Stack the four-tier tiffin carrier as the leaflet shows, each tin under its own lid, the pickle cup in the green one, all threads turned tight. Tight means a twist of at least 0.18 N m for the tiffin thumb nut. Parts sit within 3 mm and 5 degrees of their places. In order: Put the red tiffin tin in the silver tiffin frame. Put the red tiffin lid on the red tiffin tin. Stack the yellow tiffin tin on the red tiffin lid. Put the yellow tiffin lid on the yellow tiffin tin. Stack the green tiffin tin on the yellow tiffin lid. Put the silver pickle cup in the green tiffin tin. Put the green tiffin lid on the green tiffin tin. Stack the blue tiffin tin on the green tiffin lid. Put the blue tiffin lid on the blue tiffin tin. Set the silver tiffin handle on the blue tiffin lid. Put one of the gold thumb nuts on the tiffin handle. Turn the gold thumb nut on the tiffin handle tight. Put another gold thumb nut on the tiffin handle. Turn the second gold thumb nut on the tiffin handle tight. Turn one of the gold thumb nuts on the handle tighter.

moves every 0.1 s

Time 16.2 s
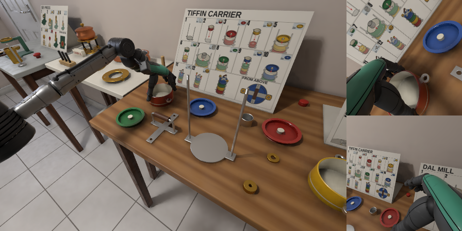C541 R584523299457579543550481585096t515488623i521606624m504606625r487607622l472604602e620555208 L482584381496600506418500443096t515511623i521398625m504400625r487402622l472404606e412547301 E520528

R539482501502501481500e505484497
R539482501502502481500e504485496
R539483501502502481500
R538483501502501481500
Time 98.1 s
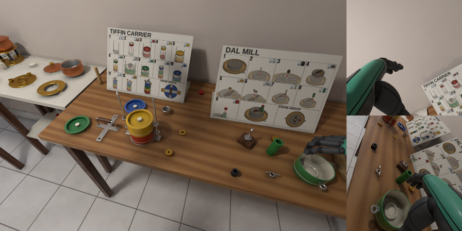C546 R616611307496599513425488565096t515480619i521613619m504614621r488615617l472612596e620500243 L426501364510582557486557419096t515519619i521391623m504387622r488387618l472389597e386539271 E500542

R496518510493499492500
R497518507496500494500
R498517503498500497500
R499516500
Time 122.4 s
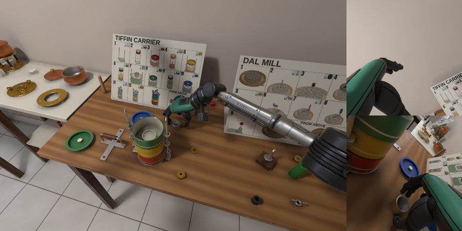C546 R505626362493599508404491525050t515514624i524579625m506580626r490540566l478540560e579567287 L426501364510582557486557419096t515519619i521391623m504387622r488387618l472389597e386539271 E500542

hold
R500499500
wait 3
Rt500505500i500495500m500495500
hold
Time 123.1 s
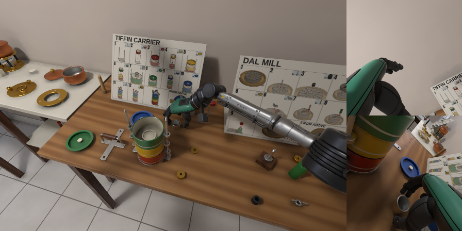C546 R505626362493599508404491525048t515515624i524578625m506578626r490540566l478540560e579568287 L426501364510582557486557419096t515519619i521391623m504387622r488387618l472389597e386539271 E500542

Rt500505500i500495500m500495500
Rt500504500i500496500m500495500
Rt500504500i500496500m500495500
Rt500504500i500496500m500494500
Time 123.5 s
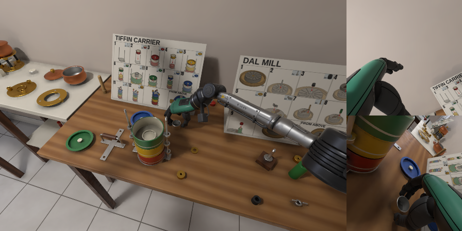C546 R505626362493599508404491525035t515521624i524572625m506571626r490540566l478540560e579568287 L426501364510582557486557419096t515519619i521391623m504387622r488387618l472389597e386539271 E500542

Rt500504500i500496500m500494500
Rt500501500i500496500m500497500
Rt500499500i500496500m500500499
Rt500505499i499500500m500497499r500500499
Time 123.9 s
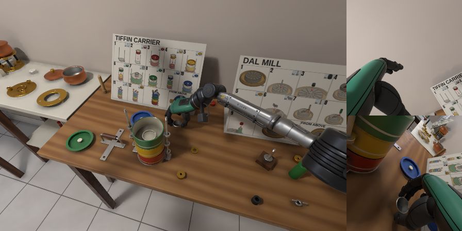C546 R505626362493599508404491525032t515521625i524568625m506568626r490540566l478540560e579568287 L426501364510582557486557419096t515519619i521391623m504387622r488387618l472389597e386539271 E500542

Rt501510498i499499499m500495498r500500497l501500498
hold
Rt500508499r500500497l501500497
Ri500497500r500500497
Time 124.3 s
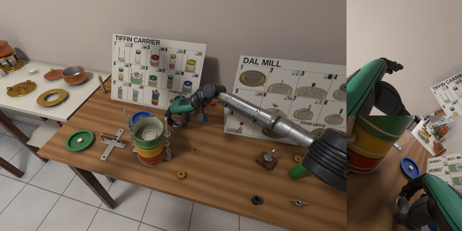C546 R505626362493599508404491525030t516523624i523569625m506568625r490540563l479540557e579568287 L426501364510582557486557419096t515519619i521391623m504387622r488387618l472389597e386539271 E500542

Rr500500497l500500498
Rr500500497l500500498
Rr500500497l500500498
R500498500t500508498l500501498
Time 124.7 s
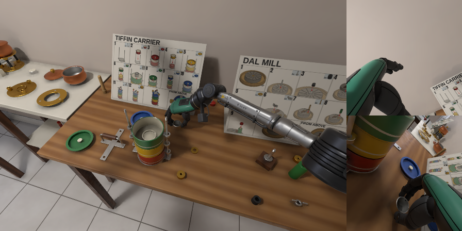C546 R505626362493599508404491525030t516523624i524568625m506568625r490540560l479540554e579568287 L426501364510582557486557419096t515519619i521391623m504387622r488387618l472389597e386539271 E500542

R500493500t500509498r500501498l500501498
R500484500l500501498
R500475499m500495498r500501498l500501498
R498466496i499496499r500501499
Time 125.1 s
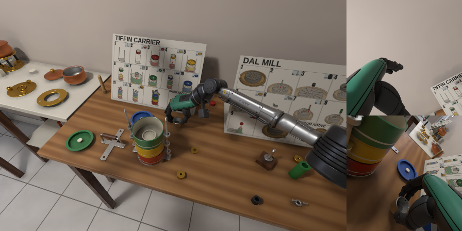C546 R505621362493599508404491525030t516523624i524569625m506568625r490541558l478541552e581565287 L426501364510582557486557419096t515519619i521391623m504387622r488387618l472389597e386539271 E500542

R494457493
R491453489499496500500m500494499r499501499
R489455485499489500500t499510498r499501499
R486459481500484499500r500501499
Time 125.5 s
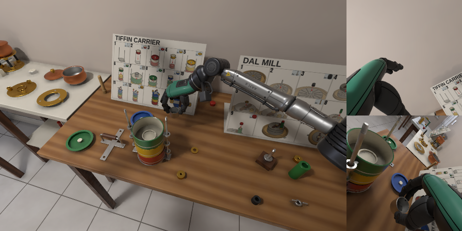C546 R501601357492599507402491518029t515523624i523568625m506568626r490542556l478542551e584559289 L426501364510582557486557419096t515519619i521391623m504387622r488387618l472389597e386539271 E500542

R482462477500482500500i500496499r500501499
R479467472499483500500t500510498m500494498
R477474468499483500500
R474484466499484500500
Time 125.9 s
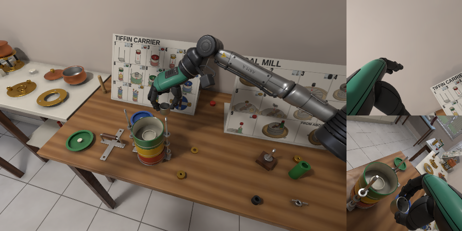C546 R492587345491599505401492493029t515523624i524568625m507568626r490543556l478542551e581554292 L426501364510582557486557419096t515519619i521391623m504387622r488387618l472389597e386539271 E500542

R473494465499485500500
R476500468499487500500
R483503476499490500500
R490503485499494500500
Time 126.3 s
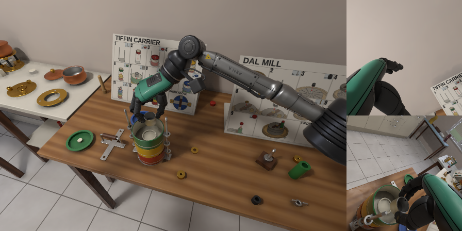C546 R483586332491600503404492474029t515523624i524568625m507568626r490543556l478542551e576555294 L426501364510582557486557419096t515519619i521391623m504387622r488387618l472389597e386539271 E500542

R496502493
hold
hold
hold
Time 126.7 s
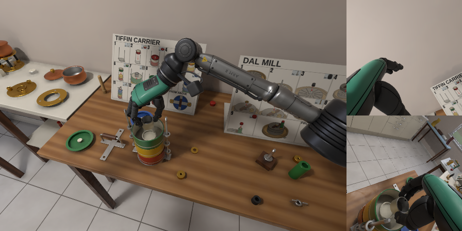C546 R481586331491600502404492473029t515523624i524568625m507568626r490543556l478542551e576556294 L426501364510582557486557419096t515519619i521391623m504387622r488387618l472389597e386539271 E500542

R499508500
R498517499t501510498
R498521499
R500519500
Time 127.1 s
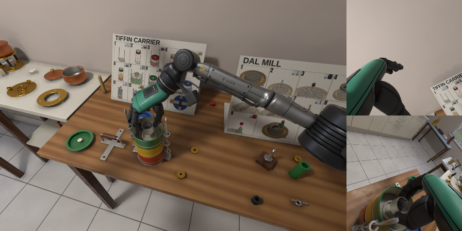C546 R481593330491600502404492473029t515523624i524568625m507568626r490543556l478542551e575558293 L426501364510582557486557419096t515519619i521391623m504387622r488387618l472389597e386539271 E500542

R500515500
R500509500
R500506499
R500505500
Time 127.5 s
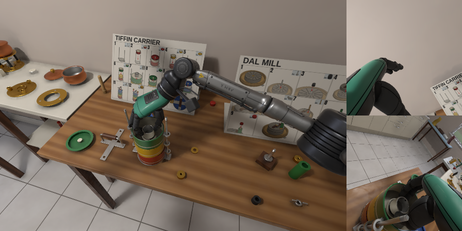C546 R481597330491600502404492473029t515523624i524568625m507568626r490543556l478542551e575560292 L426501364510582557486557419096t515519619i521391623m504387622r488387618l472389597e386539271 E500542

R500506500
R500505500
R501503500501500500500
hold
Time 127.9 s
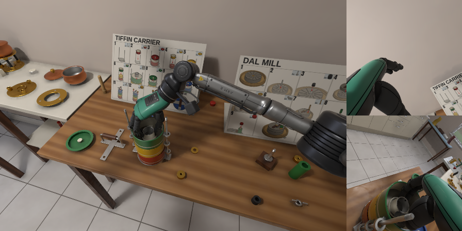C546 R481599331491600503404492473029t515523624i524568625m507568626r490543556l478542551e575561292 L426501364510582557486557419096t515519619i521391623m504387622r488387618l472389597e386539271 E500542

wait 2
Rt501505499i500498500m500497499
Rt500501500i500500501m500499500
Rt500499500i500501500m500501500
Rt500498500i500502500m500502500
Rt500498500i500502499m500503500
Rt500497500i500503500m500503500
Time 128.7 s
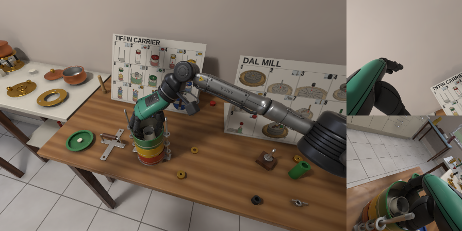C546 R481599331491600503404492473034t515521624i524571625m507569626r490543556l478542551e576561292 L426501364510582557486557419096t515519619i521391623m504387622r488387618l472389597e386539271 E500542

Rt500492500i500508500m500512500r500500503l501498502
Rt500490500i500508500m500514499r500499503l501497503
Rt500488500m500515500r500498507l500498505
Rt500486500m500517500r500499504l500500504
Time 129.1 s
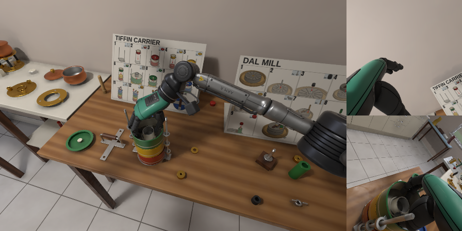C546 R481599331490600503404492473038t515521624i524578625m506571624r490541561l478539555e576561292 L426501364510582557486557419096t515519619i521391623m504387622r488387618l472389597e386539271 E500542

Rt500485500m499518501l501500503
Rt500483499m499519501r500500502l501500502
Rt501481499m499520502
Rt501479499i500501500m499522502r500500502l500500502
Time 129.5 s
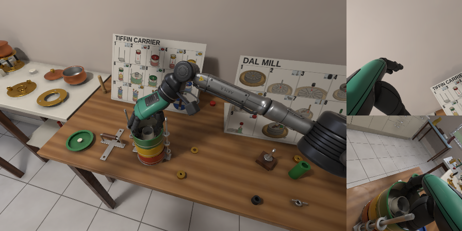C546 R481599331490599503404491473036t515524623i524578625m506571623r490541564l479539558e576561292 L426501364510582557486557419096t515519619i521391623m504387622r488387618l472389597e386539271 E500542

Rt501475500i500502500m500524502r500500502
Rt501473500m500525502
Rt501471499m500527501
Rt501469498i500503500m500528501r500499501
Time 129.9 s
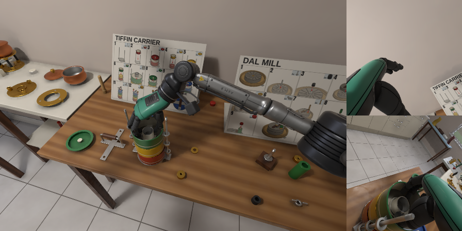C546 R481599331490599503404491473037t515523624i524578625m506572624r490541565l479539559e576561292 L426501364510582557486557419096t515519619i521391623m504387622r488387618l472389597e386539271 E500542

Rt501468497m499529501
Rt501474499m500521502
R500498500t500484500i500502501m500511502
R500494500t500486500i500501500m500509501
R499485500t501489500m500508501
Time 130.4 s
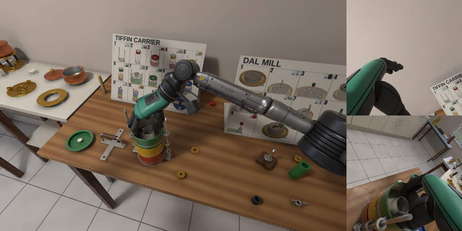C546 R481598330491600503404492473041t515519625i523578625m506573624r490540566l479539559e576561292 L426501364510582557486557419096t515519619i521391623m504387622r488387618l472389597e386539271 E500542

R499475500t501495500m500507501
R500473500t500499499
R500477500
R500484500
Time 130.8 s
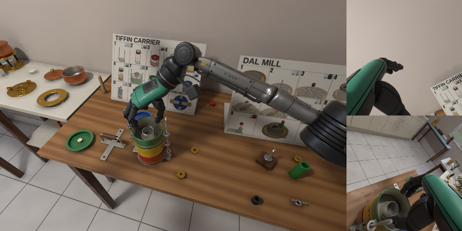C546 R481587331491600503404492473049t515514624i523579625m506579625r490540566l479539559e576556294 L426501364510582557486557419096t515519619i521391623m504387622r488387618l472389597e386539271 E500542

R500492500
hold
hold
Li501493497
Li501495498r500501501
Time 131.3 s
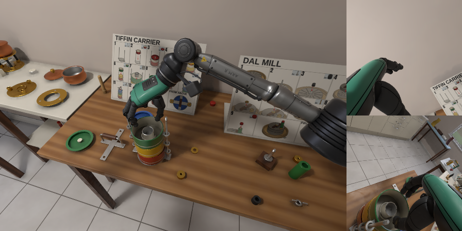C546 R481586331491600503404492473049t515514624i523579625m506579625r490540566l479539559e576555294 L426501364510582557486557419096t515519619i521389622m504387622r488387618l472389597e386539271 E500542

Lt500498502i502500500m501502501r500522503l500509505
Lt500495503i502506502m502505502r500554492l503539510
Lt501493503i502507503m502506503r502567461l506566490
Lr503544450l506558461
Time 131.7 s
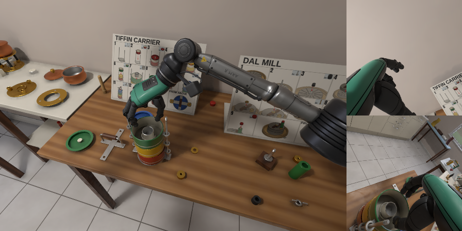C546 R481586331491600503404492473049t515514624i523579625m506579625r490540566l479539559e576556294 L426501364510582557486557419096t515515622i523392623m506391624r488444606l476432605e386539271 E500542

Lr502516464l503529459
Lr501502487l501504474
Lr500501494l501499491
Lm500501500r500500496l501500496
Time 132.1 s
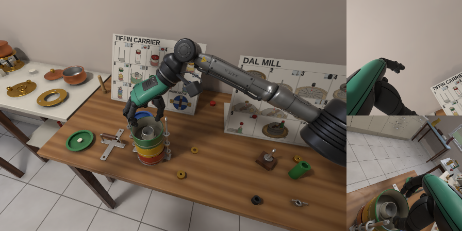C546 R481586331491600503404492473049t515514624i523579625m506579625r490540566l479539559e576556294 L426501364510582557486557419096t516512623i524394624m506393625r490460569l478461562e386539271 E500542

R501497500
R506486502500501500500 Ll500500499
R514474504499502501500
R525467507499505502500
